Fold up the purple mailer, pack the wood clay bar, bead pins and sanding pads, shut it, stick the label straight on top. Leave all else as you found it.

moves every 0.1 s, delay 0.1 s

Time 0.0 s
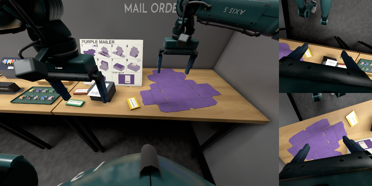C542 R534554343499600500400499509110e589512293 L458555302500600500400500509110e386513286 E505541

hold
B505500498
B517498494
B532497489
B546495485
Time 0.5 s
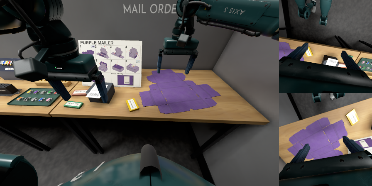C542 R534554343500600500400500509110e590512294 L458555302500600501400500509110e386513286 E505541

B555495482
B557494481
B552495482
B541496486
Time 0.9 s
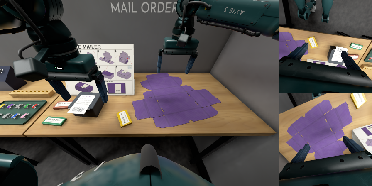C542 R534554343499600500400499509110e589512293 L458555302500600500400500509110e385513285 E505541

B526497491
B510499497
hold
hold
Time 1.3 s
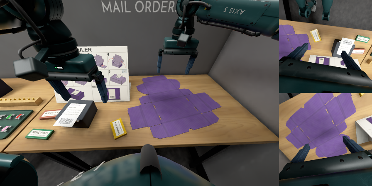C542 R534554343499600500400499509110e589512293 L458555302500600500400500509110e385513286 E505541

hold
hold
hold
hold
E497501
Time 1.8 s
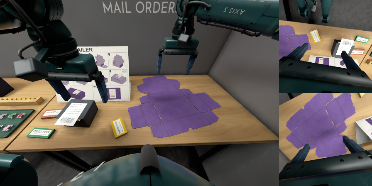C542 R534554343499600500400499509110e589512293 L458555302500600500400500509110e386513286 E505541

E479506
E451514
E426521
E421523
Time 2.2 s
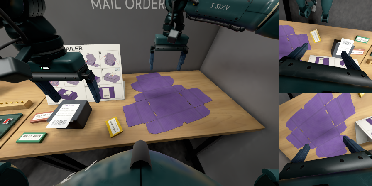C544 R517553348500600500400499493110e579511307 L447554295500600500400500494110e379512268 E496544

E439518
hold
hold
hold
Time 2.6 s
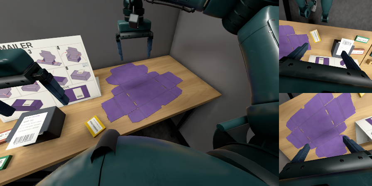C548 R492552350500600500404499473110e561510322 L435553284500600500404500473110e373511243 E484547

hold
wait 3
R499500500
R497501499499501502500
R493502497498502504500
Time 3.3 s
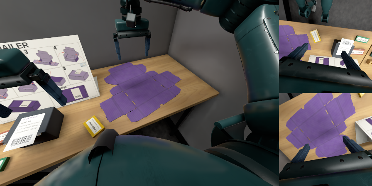C548 R491552349499600499404498473110e561510323 L435553283500600500404500473110e373511243 E484548

R489503495497503506500
R484503493495505509500e501503501
R479503491493507512500e502503501
R475502489492508514500e502505502
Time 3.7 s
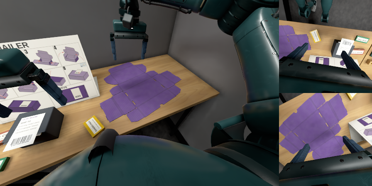C548 R485553347486599493403485480110e561511323 L435553283500600500404500473110e373511243 E484548

R472501487490510515500e502508503
R468498486487512517500e503509503
R465493486484515519500e503511504
R463489486482517520500e504511504
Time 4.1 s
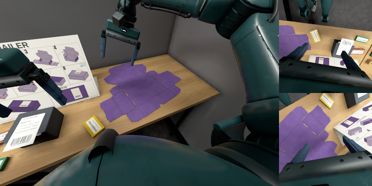C548 R472552341461590480408460502110e562515325 L435553283500600500404500473110e373511243 E484548

R463484487479519521500e504512504
R462478490475520522500e505513503
R464473494472522522500e506514503
R466468500468524522500e507515503
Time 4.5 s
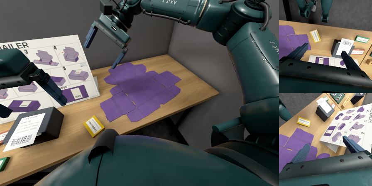C548 R456543337429563470430443544110e564520326 L435553283500600500404500473110e373511243 E484548

R470464507464526521500e507516503
R475462517461526521500e506517503
R481462526458527520500e507517502
R489464536454527520500e507518502
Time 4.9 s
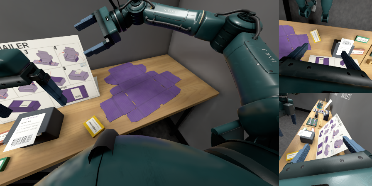C548 R445528343405522478471468590110e566526327 L435553283500600500404500473110e373511243 E484548

R496470545451527520500e506518502
R504479553449528519500
R512490559448528518500
R520503563446528518500
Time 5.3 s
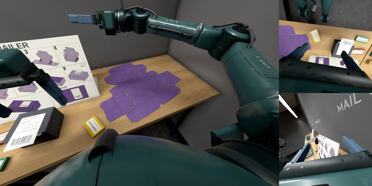C548 R446518364401491514509537592110e569533328 L435553283500600500404500473110e373511243 E484548

R527517563445528518500
R533532561445528518500
R539543556445529517500
R545551551445530516500
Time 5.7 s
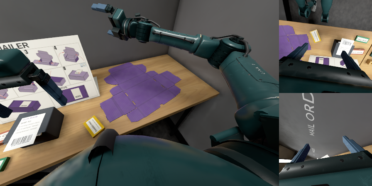C548 R460530390419497558517594529110e572541327 L435553283500600500404500473110e373511243 E484548

R549550543448531515500
R551548533451530513500
R550546521454529511500e506492498 Le500500500
R549543511457528509500e506488498 Le500500500
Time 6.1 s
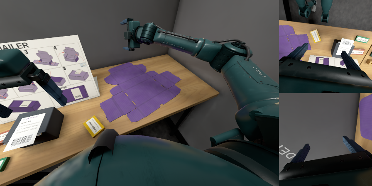C548 R480551404446535576493589454110e576541326 L435553283500600500404500473110e373511243 E484548

R549538503460528507500e505488498
R552530499463528505500e506484497
R554519495466528504500e507481496
R553510490468527503500e506481496
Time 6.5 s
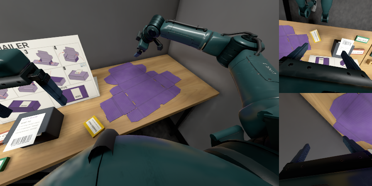C548 R502564404470571564460552424110e578535325 L435553283500600500404500473110e373511243 E484548

R549507484469526503500e505483496
R543506481472523501500
R536506481476519498500
R529506481480515496500
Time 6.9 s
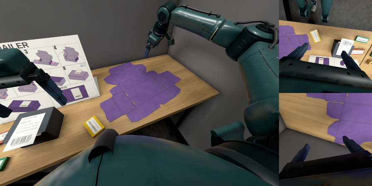C548 R520566397486592538434519427110e580530324 L435553283500600500404500473110e373511243 E484548

R524506482482512495500e495501502
R521505482484510495500e496504502
R518504483485509496500e496504502
R516502485487508497500e498503501
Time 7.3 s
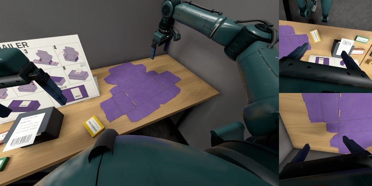C548 R529568389496599516424507435110e579530324 L435553283500600500404500473110e373511243 E484548

R513501487489506497500e498503501
R510500489491505498500
R507500491493504498500
R505500493495502499500
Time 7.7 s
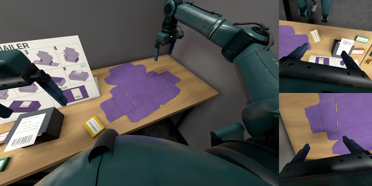C548 R534569385499600502419501441110e578532325 L435553283500600500404500473110e373511243 E484548

R503500496497501499500
hold
hold
L510503510500498500500
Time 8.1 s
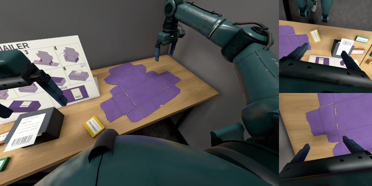C548 R535569384500600500419500442110e578532325 L435553283500600500404500473110e373511243 E484548

L521507521500496500500
L531510530500494500500
R500500500 L536511535500493500500
L538512537500493500500e533490542
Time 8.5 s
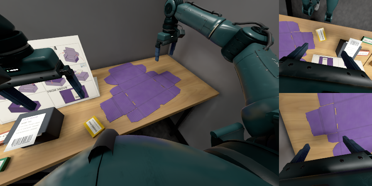C548 R535569384500600500419500442110e578532325 L446557295499600500406499465110e382507257 E484548

L538512538500492500500e535492539
L538512538501492499500e536495537
L538512538501492499500e537498535
L539512538501493500500
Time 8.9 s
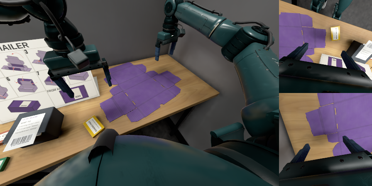C548 R535569384500600500419500442110e578532325 L462562310500600499411499455110e398505273 E484548

L539512538501493500500
L538512538501492499500
L537512537501492499500
L532510532501494500500
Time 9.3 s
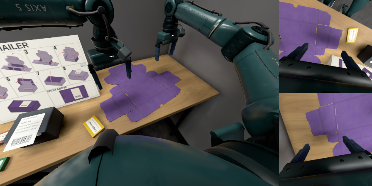C548 R535569384500600500419500442110e578532325 L479567326500600500416500445110e415508286 E484548

L525507524500495500500
L513504514
L504501505
hold
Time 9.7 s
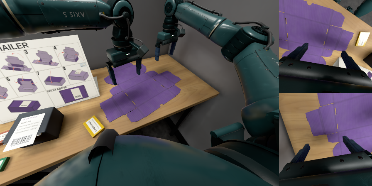C548 R535569384500600500419500442110e578532325 L485569332500600499419499441110e424510290 E484548

hold
hold
hold
R498507505500500500460 L503514503e503503502
R497513511500500500460 L506530505
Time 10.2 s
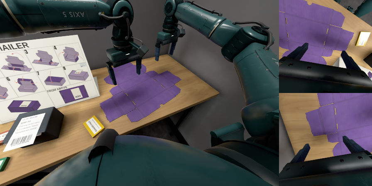C548 R535569384500600500419500442110e577532325 L485569332500600500419500441110e424511290 E484548

R496517515500500500460 L508545506
R496518515 L507552505
R496518513 L504553503
R496519512501500500460 L502549502501500500500
